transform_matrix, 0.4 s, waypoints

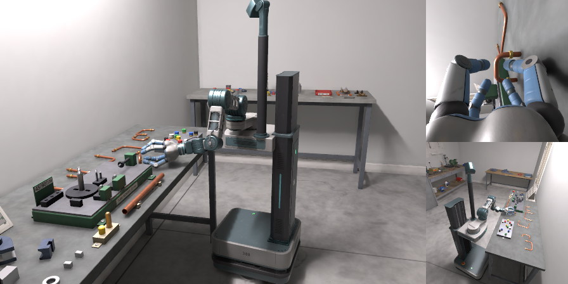R 374 641 58, 87 48 -12, -42 58 -70, 45, tips 0 -33 157, 32 0 157, 0 31 157, -32 0 157. Base. Camera -564 1973 606, 38 -88 -29, -92 -40 -2
matrix: 0.268 -0.421 0.866 0.374 -0.659 0.576 0.484 0.641 -0.703 -0.700 -0.123 0.058; gripper: 0.045; thumb: 0.000 -0.033 0.157; index: 0.032 0.000 0.157; middle: 0.000 0.031 0.157; ring: -0.032 0.000 0.157
base: 0.000 0.000 0.000

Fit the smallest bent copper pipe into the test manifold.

matrix: 0.008 -0.677 0.736 0.381 -0.804 0.433 0.408 0.641 -0.595 -0.595 -0.540 0.069; gripper: 0.046; middle: 0.000 0.032 0.157
